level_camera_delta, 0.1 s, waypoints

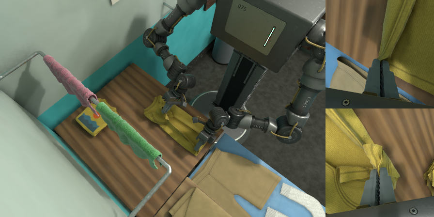R -12 1043 524, -51 78 -36, -72 -62 -31, 3. L 151 1079 333, -41 80 -44, 55 60 59, 2. Base. Camera 1882, -2 89 46, 100 2 0

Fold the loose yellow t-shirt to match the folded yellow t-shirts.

R510513510498506499497 L502506502498500503498 B500500500
